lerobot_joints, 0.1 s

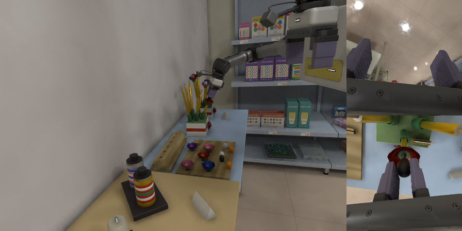R joints 49 80 -60 124 58 -74 45, 441 -416 235, 36 -10 -93, 2 -99 12, 20. L joints 112 73 -83 130 113 -106 61, 342 327 466, 0 0 -100, 0 -100 0, 94. Torso joints 404. Base. Camera 644 832 525, 2 -95 -30, -100 1 -9
{"right_j1.pos": 48.6, "right_j2.pos": 79.6, "right_j3.pos": -60.1, "right_j4.pos": 124.3, "right_j5.pos": 58.3, "right_j6.pos": -73.9, "right_j7.pos": 44.6, "right_grip.pos": 22, "left_j1.pos": 111.7, "left_j2.pos": 73.2, "left_j3.pos": -83.4, "left_j4.pos": 130.5, "left_j5.pos": 113.2, "left_j6.pos": -106.2, "left_j7.pos": 61.1, "left_grip.pos": 100, "t1.pos": 404.1, "forward.pos": 0.0, "left.pos": 0.0, "turn_left.pos": 0.0}

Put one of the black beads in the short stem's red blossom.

{"right_j1.pos": 48.0, "right_j2.pos": 79.1, "right_j3.pos": -60.4, "right_j4.pos": 123.5, "right_j5.pos": 57.5, "right_j6.pos": -73.2, "right_j7.pos": 44.6, "right_grip.pos": 19, "left_j1.pos": 111.7, "left_j2.pos": 73.2, "left_j3.pos": -83.4, "left_j4.pos": 130.5, "left_j5.pos": 113.2, "left_j6.pos": -106.2, "left_j7.pos": 61.0, "left_grip.pos": 100, "t1.pos": 404.1, "forward.pos": -0.2, "left.pos": 0.1, "turn_left.pos": 0.0}
